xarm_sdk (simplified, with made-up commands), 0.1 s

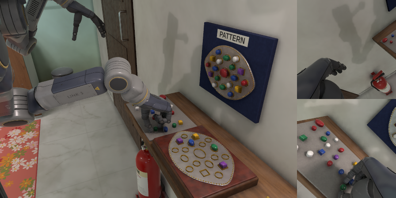R 448 -73 15, 0 0 -100, 99 17 0, 9, tips 15 29 125, 15 64 125, 7 43 74, -10 40 66, -22 39 60. L 333 341 232, 0 0 -100, -100 0 0, 96, tips 15 12 123, 21 -106 124, 4 -106 125, -13 -107 122, -28 -104 102. Base. Camera 227 -611 424, 31 83 -47, 93 -37 -4
right.set_servo_cartesian([447.7, -72.5, 15.2, 179.9, 0.0, 99.8])
right.set_gripper_position(81)
right.move_thumb(14.7, 29.5, 124.8)
right.move_index(15.1, 63.9, 125.3)
right.move_middle(6.7, 43.4, 74.3)
right.move_ring(-9.8, 39.8, 66.3)
right.move_little(-21.6, 39.2, 59.7)
left.set_servo_cartesian([333.3, 340.9, 232.0, 179.9, 0.2, -90.0])
left.set_gripper_position(850)
left.move_thumb(15.0, 12.0, 123.1)
left.move_index(21.1, -105.7, 124.2)
left.move_middle(4.0, -106.2, 125.3)
left.move_ring(-12.5, -106.9, 121.5)
left.move_little(-28.1, -104.4, 102.2)
base.move(0.0, 0.0, 0.0)

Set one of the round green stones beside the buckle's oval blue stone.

right.set_servo_cartesian([447.6, -72.3, 14.1, 180.0, 0.1, 99.8])
right.set_gripper_position(36)
right.move_thumb(14.7, 35.7, 124.7)
right.move_index(15.2, 58.9, 125.3)
right.move_little(-21.4, 39.2, 59.4)
left.set_servo_cartesian([333.5, 341.1, 231.8, 179.9, 0.2, -90.0])
base.move(0.1, -0.2, 0.0)
